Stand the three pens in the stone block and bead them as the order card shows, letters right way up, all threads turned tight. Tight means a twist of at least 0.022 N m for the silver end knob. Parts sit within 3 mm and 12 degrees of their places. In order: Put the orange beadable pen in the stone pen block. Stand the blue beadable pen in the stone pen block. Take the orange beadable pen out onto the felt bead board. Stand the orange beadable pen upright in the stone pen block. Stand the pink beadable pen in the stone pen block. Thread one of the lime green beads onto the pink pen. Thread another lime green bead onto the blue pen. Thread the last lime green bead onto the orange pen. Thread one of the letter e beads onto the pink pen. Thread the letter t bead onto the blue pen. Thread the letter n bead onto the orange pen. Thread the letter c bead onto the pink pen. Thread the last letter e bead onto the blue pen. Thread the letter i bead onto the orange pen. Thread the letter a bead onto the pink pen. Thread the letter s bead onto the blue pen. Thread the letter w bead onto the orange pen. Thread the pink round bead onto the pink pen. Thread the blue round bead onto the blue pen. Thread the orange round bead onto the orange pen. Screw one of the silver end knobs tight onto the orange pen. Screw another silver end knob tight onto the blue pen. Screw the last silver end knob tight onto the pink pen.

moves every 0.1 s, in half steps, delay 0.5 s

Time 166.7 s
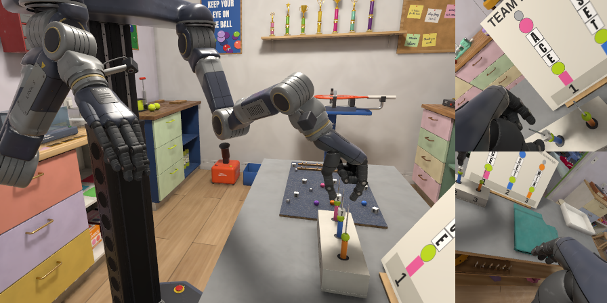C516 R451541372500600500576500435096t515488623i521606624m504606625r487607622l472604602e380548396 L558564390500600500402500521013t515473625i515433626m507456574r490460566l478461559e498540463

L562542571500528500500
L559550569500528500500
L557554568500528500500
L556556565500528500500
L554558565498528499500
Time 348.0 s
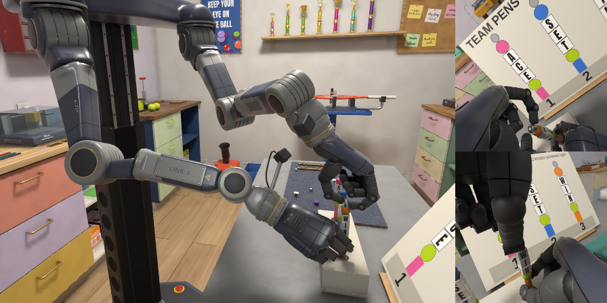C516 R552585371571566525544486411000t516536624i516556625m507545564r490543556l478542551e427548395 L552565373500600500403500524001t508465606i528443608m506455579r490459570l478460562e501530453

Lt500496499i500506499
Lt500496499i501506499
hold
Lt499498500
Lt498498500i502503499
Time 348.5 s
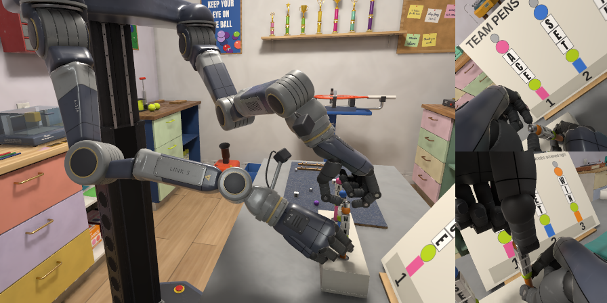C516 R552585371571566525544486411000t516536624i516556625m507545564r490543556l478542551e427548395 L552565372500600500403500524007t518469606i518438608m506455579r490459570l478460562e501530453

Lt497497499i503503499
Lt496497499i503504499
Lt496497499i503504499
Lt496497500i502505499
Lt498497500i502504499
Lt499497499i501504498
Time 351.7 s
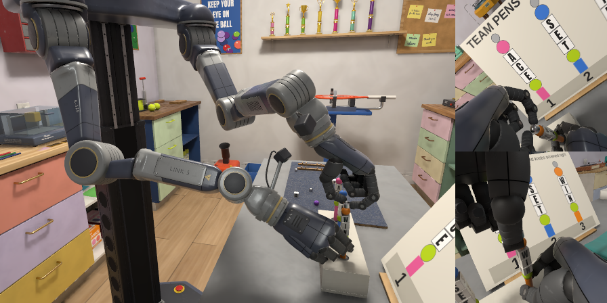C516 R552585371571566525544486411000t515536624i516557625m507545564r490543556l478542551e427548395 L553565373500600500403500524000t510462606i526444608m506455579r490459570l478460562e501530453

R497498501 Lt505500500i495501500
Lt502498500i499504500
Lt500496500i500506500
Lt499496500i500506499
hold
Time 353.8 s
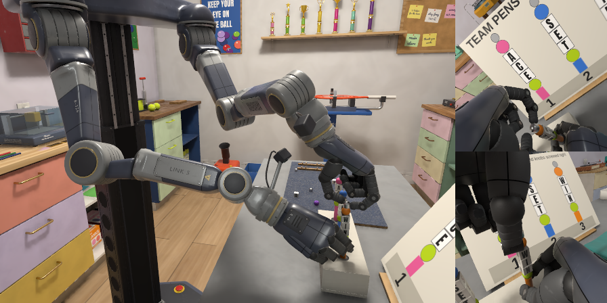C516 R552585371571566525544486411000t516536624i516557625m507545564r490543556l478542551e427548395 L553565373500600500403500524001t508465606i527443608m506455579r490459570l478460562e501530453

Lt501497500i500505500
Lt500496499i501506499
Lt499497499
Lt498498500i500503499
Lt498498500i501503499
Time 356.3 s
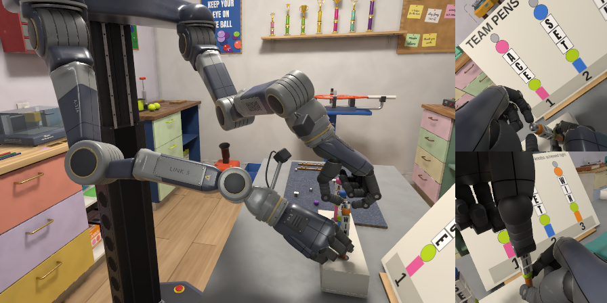C516 R552585371571566525544486411000t516536624i516557625m507545564r490543556l478542551e427548395 L552565373500600500403500524007t514468606i522438608m506455579r490459570l478460562e501530453

L498500499
hold
L497498501
hold
L499498502
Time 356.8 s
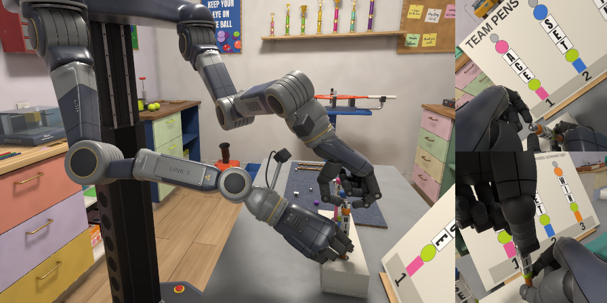C516 R552585371571566525544486411000t516536624i516557625m507545564r490543556l478542551e427548395 L552565372500600500403500524006t517468607i518438608m506456574r490459567l479461560e501530452

hold
Lt500497500i500505500
hold
Lt500501500i501505500
Rt500507498i502490497 Lt500501499i500501499
Rt499505498i501492497 Lt501498498i501503498m500500499r500500499l500500499
Lt501494497i501504497m500500497r500500497l500500497
Rt499506498 Lt501494497i501505497
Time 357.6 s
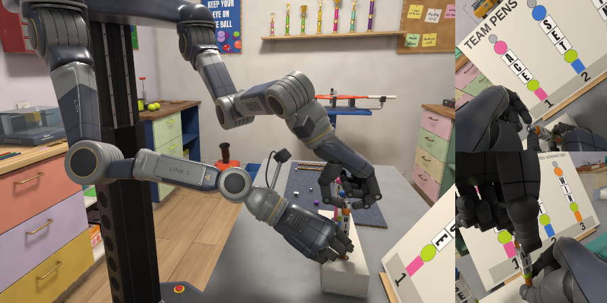C516 R552585371571566525544486411000t516536624i516557625m507545564r490543556l478542551e427548395 L552565371500600500403500524004t517467607i518439608m506456574r490460566l479461559e501530452

Rt500508498i502491497 Lt501494498i501506498m500500497r500500497l501500497
Rt500509497i502489496 Lm500500497r500500497
Ri502490497m500500499r500500499 Lt500494498m500500497r500500497l501499498
Rt500506498i501492497 Lm500500497r500500497l500500498
Rt500505499 Lm500500497r500500497l500500498
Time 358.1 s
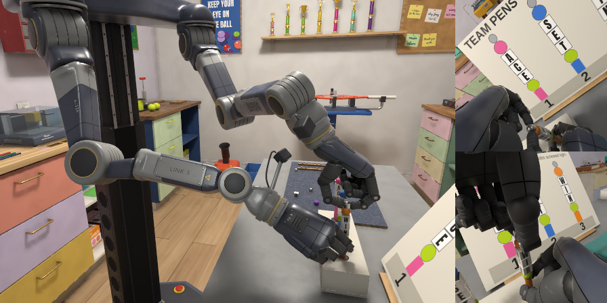C516 R552585371571566525544486411000t515536624i516556625m507545564r490543556l478542551e427548395 L552565371500600500403500524002t518466606i519443607m506456572r490460564l479461557e501530452

hold
Rt500507498i501491497 Lm500500497r500499497l500499498
Rt500509497i502489496
Rt500511496i502488495
Rt500512496i502486495 Lt501494497m500499498r500499499l500499499
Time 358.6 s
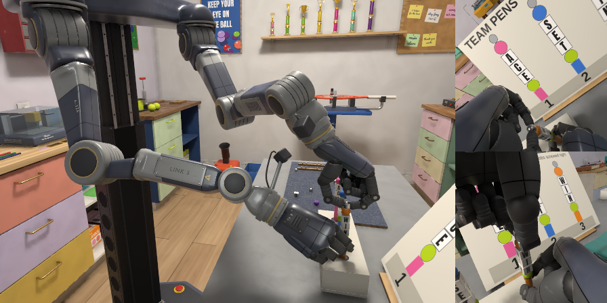C516 R552585371571566525544486411000t515536624i516556625m507545563r490543556l478542551e427548395 L552565371500600500403500524001t517466606i519443608m506456567r490460560l479460554e501530452

Rt500510497i502488496
Rt500512496i502486495
Rt500511496i502487495 Lr499498499l500499500
Rt501512496i503486495
Rt501513495i503484493
Ri502485494
Rt500509497i501489496 Lt501495498i501504498m500500501r500500501l500500501
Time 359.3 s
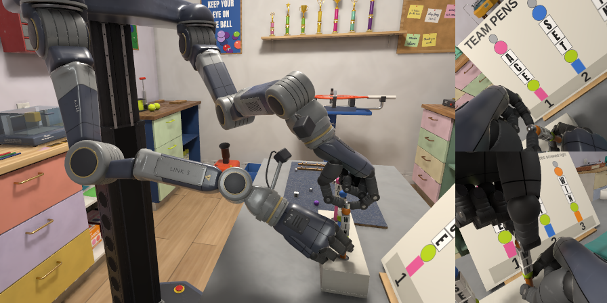C516 R552585371571566525544486411000t515537624i516556625m507545563r490543556l478542551e427548395 L552565371500600500403500524001t517466606i519443608m506455562r490458556l478459551e501530452

Lt500501500i500497500m500500502r500501502
Lt500502500i500495500m500500503r500501502l500501502
Lt501502500i499496500r500501502l501501502
Lm500500502r500500502
Lt502501499m500501502l501500501
Lt502500500i499501500r500500501l500500501
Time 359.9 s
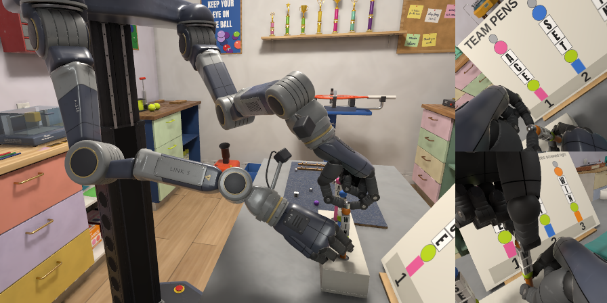C516 R552585371571566525544486411000t516537624i516556625m507545563r490543556l478542551e427548395 L552565371500600500403500524001t518466606i519443608m506455563r490457556l478458551e501530452

Lt501498499i500503499r500500501l500500501
Lt500494499i501508498m500500501
Lt500491497i502510497r500500501l501500501
Lt498492497i501509497
Lt498492497i501508497m500500501
Lt498492497
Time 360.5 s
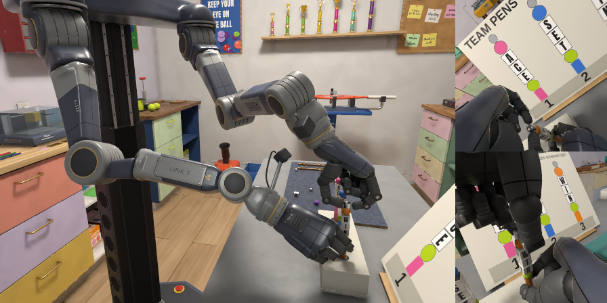C516 R552585371571566525544486411000t516537624i516556625m507545563r490543556l478542551e427548395 L552565371500600500403500524006t519468606i518439608m506456567r490458560l478459554e501530452

Lt498492497i502508496
Lt498491496i503508496r500500501
Lt498491496i503509496l500500501
Lt499491496
Lt500490497i500509496
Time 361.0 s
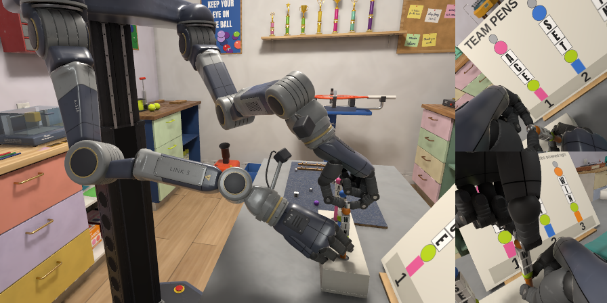C516 R552585371571566525544486411000t516537624i516556625m507545563r490543556l478542551e427548395 L552565371500600500403500524001t518465606i518443608m506456568r490458561l479459555e501530452

Lt501490497
Lt497499500i502501500m500500501
Lt496502500i503498500
Lt496503500i503497500
Lt500502499i501497499
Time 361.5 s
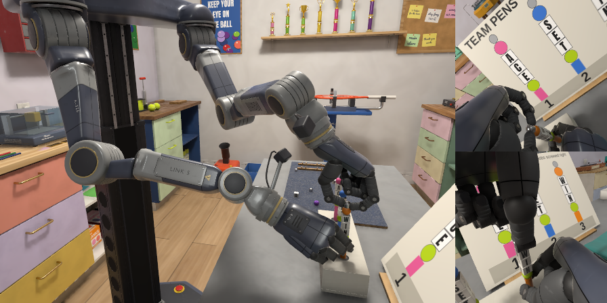C516 R552585371571566525544486411000t516537624i516556625m507545563r490543556l478542551e427548395 L552565371500600500403500524000t513464606i523444608m506456568r490458562l478459556e501530452

Lt505503500i496496500
Lt510503500i492496500
Lt510503500i491497500
Lt507500499i495500499
Lt503496499i499505499
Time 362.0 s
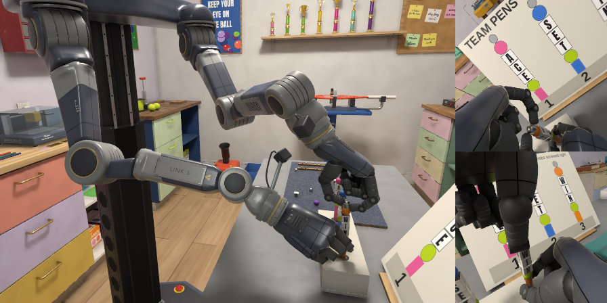C516 R552585371571566525544486411000t516537624i516556625m507545563r490543556l478542551e427548395 L552565371500600500403500524000t508464606i528444608m506456569r490458562l478459556e501530452

Lt500492498i501510498
Lt500491497i501510497
Lt498492498
hold
Lt499492497i502508496
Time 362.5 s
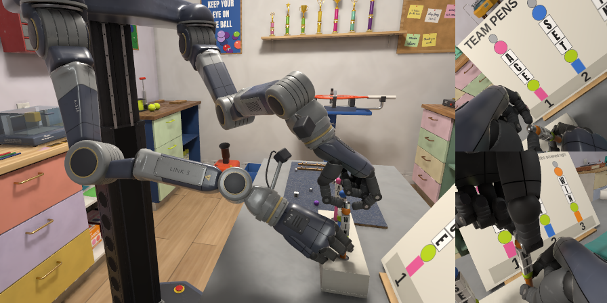C516 R552585371571566525544486411000t516537624i516556625m507545563r490543556l478542551e427548395 L552565371500600500403500524005t519468606i518439608m506456569r490458562l478459556e501530452

Lt499492496
hold
Lt499492496
Lt499492496
Li502509495
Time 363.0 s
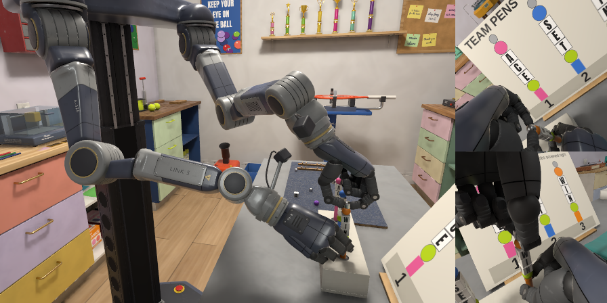C516 R552585371571566525544486411000t516537624i516556625m507545563r490543556l478542551e427548395 L552565371500600500403500524000t518465607i518443608m506456569r490458562l478459556e501530452

Li502509496
Lt498501500i502499500
Lt498503500i501496500
Lt499502500
Lt502502500i499497500
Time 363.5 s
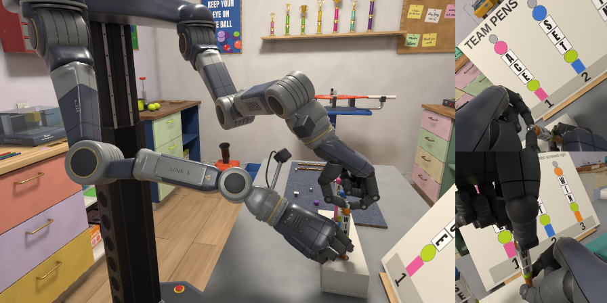C516 R552585371571566525544486411000t516537624i516556625m507545563r490543556l478542551e427548395 L552565371500600500403500524000t516465606i520443609m506456569r490458562l478459556e501530452

Lt505501500i496498500
Lt506501500i495499500
hold
Lt502497499i499504499
Lt501493498i501508498
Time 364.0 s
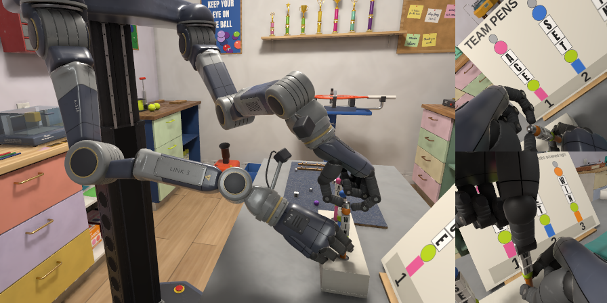C516 R552585371571566525544486411000t516537624i516556625m507545563r490543556l478542551e427548395 L552565371500600500403500524004t513467606i523440608m506456569r490458562l478459556e501530452

Lt500490497i501511497
Lt498492497i501509497
hold
hold
hold
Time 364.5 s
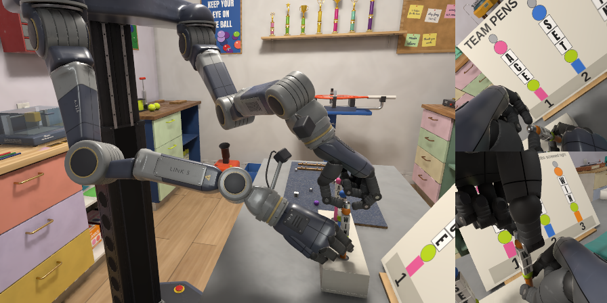C516 R552585371571566525544486411000t516537624i516556625m507545563r490543556l478542551e427548395 L552565371500600500403500524005t519468606i518440608m506456569r490458562l478459556e501530452

Li502508496
hold
Lt499492497
hold
hold
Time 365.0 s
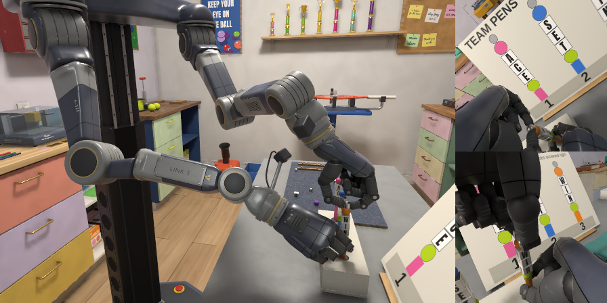C516 R552585371571566525544486411000t516537624i516556625m507545563r490543556l478542551e427548395 L552565371500600500403500524001t518465606i518443609m506456569r490458562l478459556e501530452

Lt500501500i501499500
Lt500502499i501496499
Lt500502499i501496499
Lt501501500i500497500
Lt502501500i498498500
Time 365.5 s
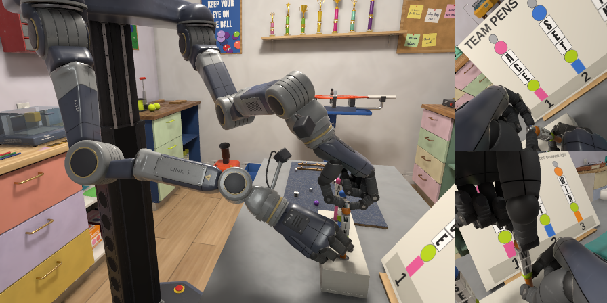C516 R552585371571566525544486411000t516537624i516556625m507545563r490543556l478542551e427548395 L552565371500600500403500524000t516465606i520443609m506456569r490458562l478459556e501530452

Lt503501500i497499500
Lt503500500
Lt502498500i500503500
Lt500495499i501507499
Lt500491497i502510497
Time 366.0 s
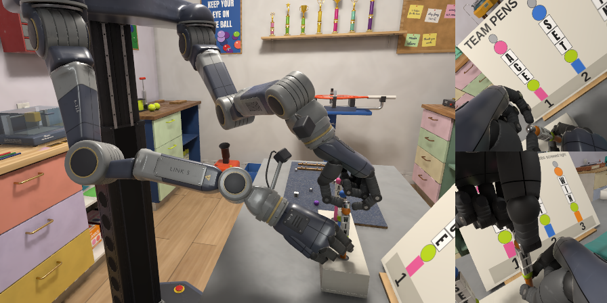C516 R552585371571566525544486411000t516537624i516556625m507545563r490543556l478542551e427548395 L552565371500600500403500524005t517468606i520439608m506456569r490458562l478459556e501530452

Lt498491497i501509497
hold
hold
hold
hold
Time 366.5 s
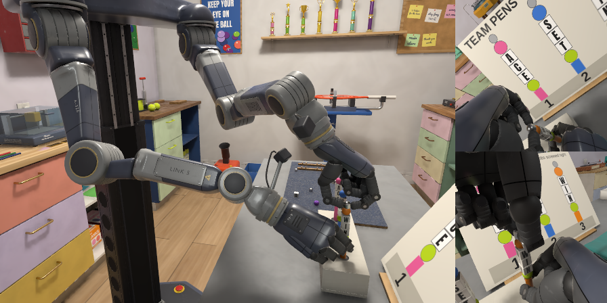C516 R552585371571566525544486411000t516537624i516556625m507545563r490543556l478542551e427548395 L552565371500600500403500524002t520466606i519442608m506456569r490458562l478459556e501530452

hold
Li502508496
hold
Rt499509497i502488495
Lt502493496
Lt501497498i500504498
Lt501501499i499498499
Lt501502500i499495500
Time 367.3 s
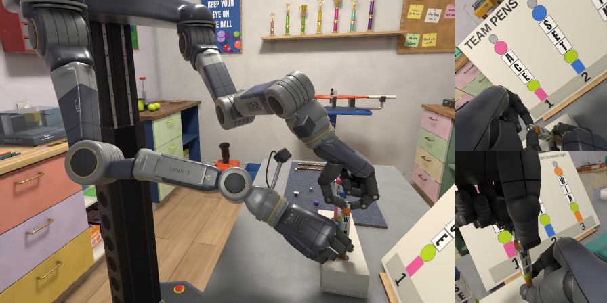C516 R552585371571566525544486411000t516537624i516556625m507545563r490543556l478542551e427548395 L552565371500600500403500524000t518465606i518443608m506456569r490458562l478459556e501530452

Lt500502500
Li500498500
hold
Lt499500500i501500500
Lt500501500i500499500
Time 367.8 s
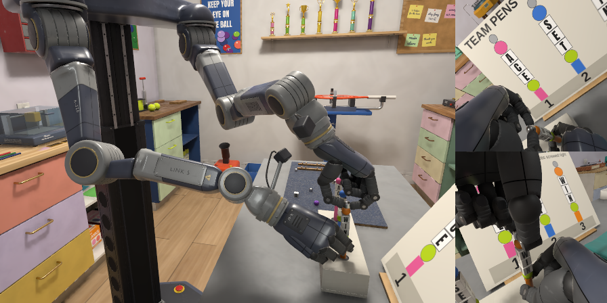C516 R552585371571566525544486411000t515537624i516556625m507545563r490543556l478542551e427548395 L552565371500600500403500524002t518466606i519442608m506456569r490458562l478459556e501530452

Lt499501500i499499500m500500504r500500502l500501501
Lm500500505l500502503
Rt500508497i502489496 Lr500500502
Rt500504499i501495499 Lr500501501l501501502
Rt500499500i500501500 Lr500501501
Rt500498500i500502500 Lr500501501
Rt500497500i500503500 Lr500501501
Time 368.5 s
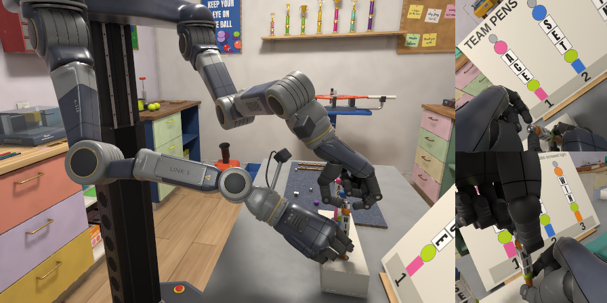C516 R552585371571566525544486411000t515537624i516556625m507545563r490543556l478542551e427548395 L552565371500600500403500524007t518469606i518438608m506456572r490458563l478460557e501530452

Rt500496500i499503500
Rt500494500i499507500m500500502r500498502l500499501
Rm500499507r500498506l501498505
Rm500500505r500500505l500499504
Rt500498500m500500503r500500503l500499503
Rm499498504r500500502l500500502
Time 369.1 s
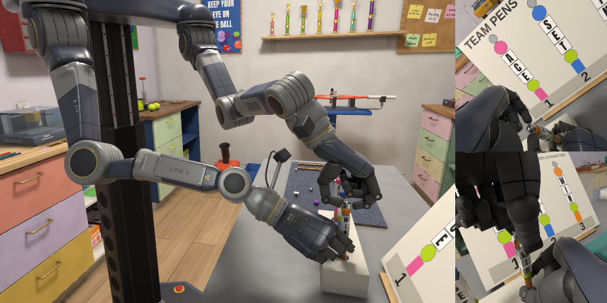C516 R552585371571566525544486411003t515534624i516559625m507545563r490543556l478542551e427548395 L552565371500600500403500524007t518469606i518437608m506456574r490459565l479461559e501530452

Rm499498504r500500502
Rm500499503r500500502l500500502
Rm500501502r500500502
Rr500500502l500500502
Lt500501500i500498499
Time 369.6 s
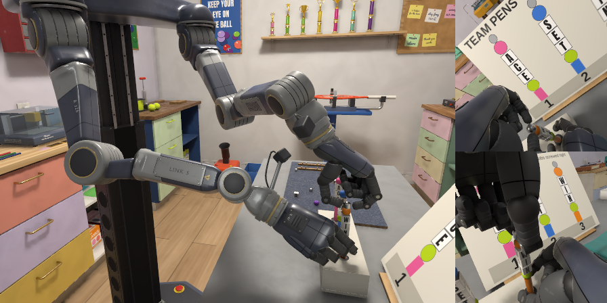C516 R552585371571566525544486411012t515528624i515566625m507544569r490541561l478540556e427548395 L552565371500600500403500524007t518469606i518437608m506456574r490460566l479461559e501529452

Rm500501501r500499501l501500501 Lt500503500i500497499
Rm500501501r500499501 L496500503499500497500
Rl501499501
hold
Lt500499500i500501500
Lt500495500i500504500
hold
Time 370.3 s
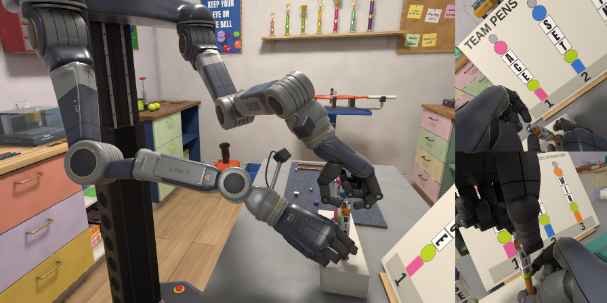C516 R552585371571566525544486411012t515527624i515566625m506543573r490541565l478540559e427548395 L552565371500600500403500524009t518470606i518436607m506456574r490460566l479461559e501529452

Li500504500
Lt500498500i500504500
Li501504500
Lt500498500i501505500
Lt500497500i500499500
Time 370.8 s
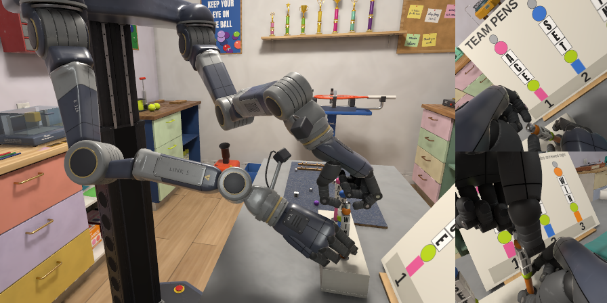C516 R552585371571566525544486411012t515527624i515566625m506544574r490540566l479539560e427548395 L552565371501600500403501524008t518469606i518437607m506456574r490460566l479461559e501530452

Lt500500499i500501499
Lt500499498i500503498m500500497r500500498l500499498
Lr500500497l501500497
Lt500498499m500500497r500500497l501500497
Lm500500497r500500497l500500498
Lm500500497r500500497l500499498
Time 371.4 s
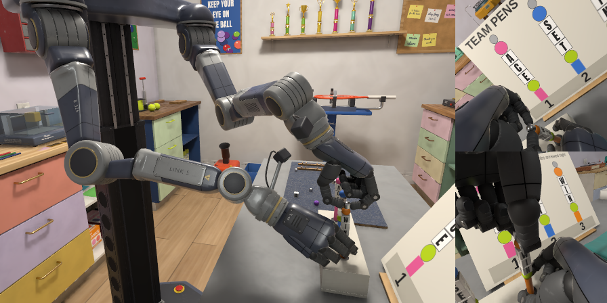C516 R552585371571566525544486411012t515527624i515566625m506544574r490540566l479539560e427548395 L552565371501600500403501524002t517465607i518440608m506456574r490460566l479461559e501530452

Li500503499m500500497r500499498
Lm500500497r500499498l500499498
L500498504
L503498506
L506498505
hold
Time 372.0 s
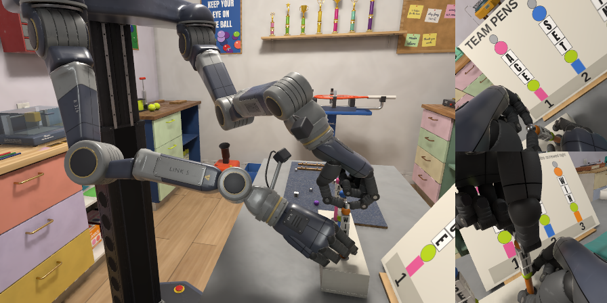C516 R552585371571566525544486411012t515527624i515566625m506544574r490540566l479539560e427548395 L552565371501600500403501524002t517466606i518442607m506456569r490460561l479460555e501530452

L501498503
hold
Lt500499500i500501500
Lt500501500i500499500
Lt500502500i500498500
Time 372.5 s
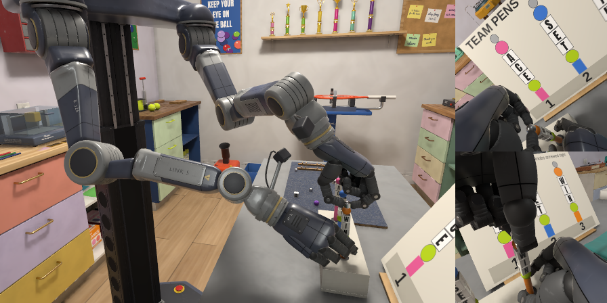C516 R552585371571566525544486411012t515527624i515566625m506544574r490540566l479539560e427548395 L553565372501600500403501524002t517466606i518442607m506456566r490459559l478459553e501530452

Lt500503500i500497500
Lt500504500i499496500
Li499495500m500500503r500500502l500500502
Lt500502500m500500505
Lm500500506
Li500499500m500500504r500500502l500500502
Lm500500503
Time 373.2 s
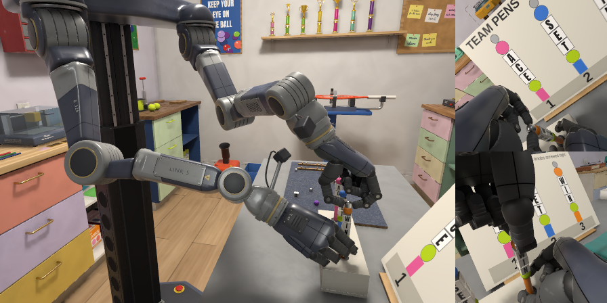C516 R552585371571566525544486411012t515527624i515566625m506544574r490540566l479539560e427548395 L553565372501600500403501524005t517468606i518440608m506456566r490459559l478459553e501530452

Lr500500502l500500502
Lr500500502
Lt500501501i500499500r500500502l500500501
R492498498 L498488504r500500502
R484496496 L498472504t500501500l500501501
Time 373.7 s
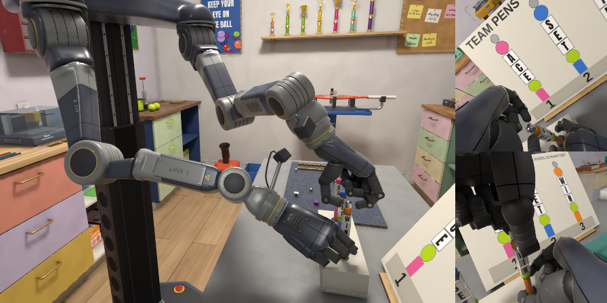C516 R552585371571566525544486411012t515527624i515566625m506544574r490540566l479539560e427548395 L553565372501600500403501524011t517471606i517435608m506456573r490459562l478460556e501530452

R470492493 L499454515r500501501
R459490492 L502440530
R459486510e462510503 L505442559l501500501
R466484534e467514516 L509454586e515530544
R482486547e483512525 L511474605l501500501
R501492555e500508522 L512492610502502501500
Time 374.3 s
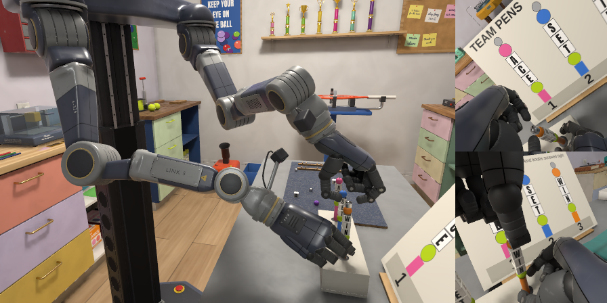C516 R550584370571566525544486411012t515527624i515566625m506544574r490540566l479539560e425548395 L553561372501600500403501524012t517472606i518433608m506456574r490459565l478460558e501530452

R510494550 L514510611
R509494539 L513524608
R506494528 L512532603502502501500
R501496519 L511538600
R499498511 L511544600
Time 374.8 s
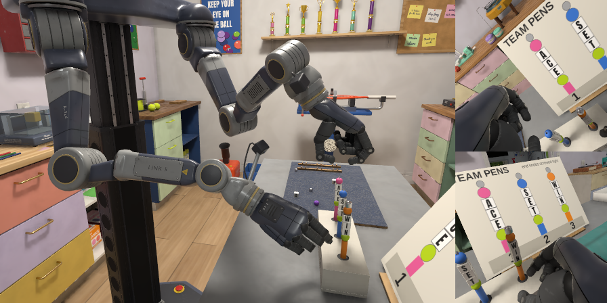C516 R542581376571566524544486411012t515527624i515566625m506544574r490540566l479539560e416552398 L555550393501600499403501524013t517472606i518433608m506456574r490460566l479460560e504537462

R499500506 L509548599500500500500
L508552597500502500500
R499498502 L511554596
L510554593
L510552593
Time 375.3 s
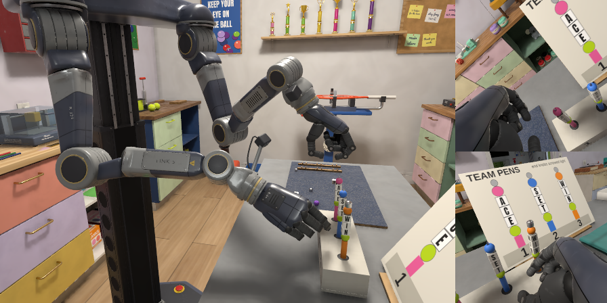C516 R544580385571566524544486411013t515527624i515566625m506544574r490540566l479539560e417553402 L559558422501600500403501526013t517472606i518433608m506456574r490460566l479461560e498549481

L510554593500502500500
L509556591
L508560583
L506562571501502498500
L504558552
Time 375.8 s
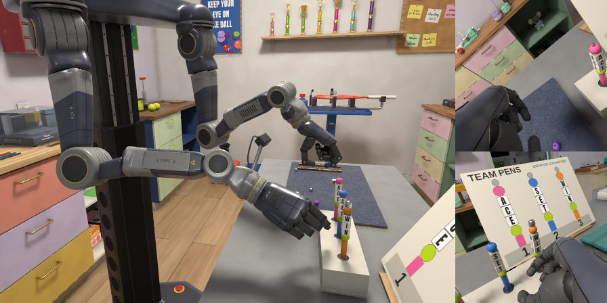C516 R544580385571566525544486411013t515527624i515566625m506544574r490540566l479539560e417553402 L562572448500600500404500527013t517472606i518433608m506456574r490460566l479461560e482556497

L503550538
L501538523
L500526513
L499514506
L498506504
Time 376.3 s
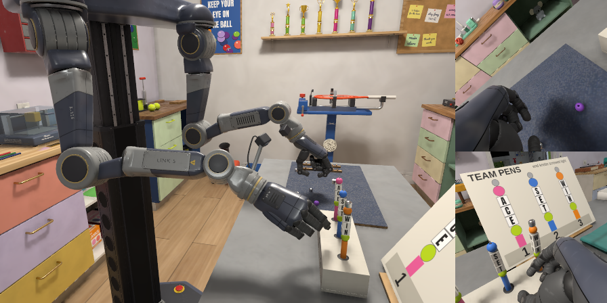C516 R544580385571566524544486411013t515527624i515566625m506544574r490540566l479539560e417553402 L564589470500600500404500529013t517472606i518433608m506456574r490460566l479461560e469557503

hold
hold
hold
hold
L498498499
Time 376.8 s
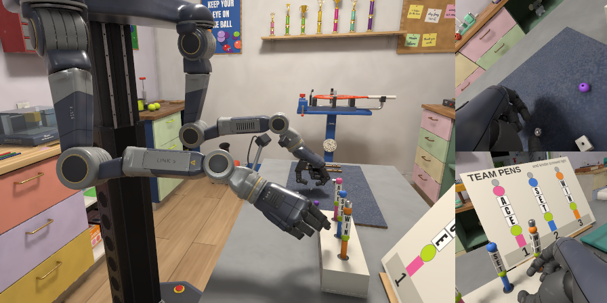C516 R544580385571566524544486411013t515527624i515566625m506544574r490540566l479539560e417553402 L565597475500600500404500529013t517472606i518433608m506456574r490460566l479461560e466557504

L497498496
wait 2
L498506504
L498514504
L498518504
L499520502
L499516502
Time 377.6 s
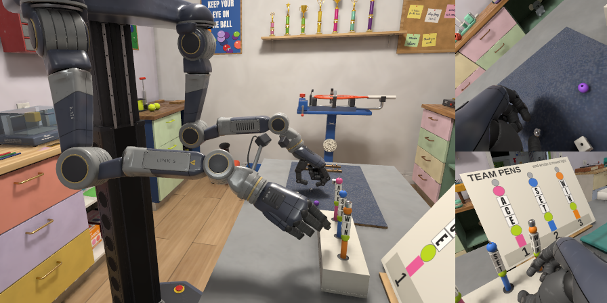C516 R544580385571566524544486411013t515527624i515566625m506544574r490540566l479539560e417553402 L565597474501600500404501529013t517472606i518433608m506456574r490460566l479461560e466557504

L497512501
hold
hold
Lt500496500i500504500
Lt500495500i500505500
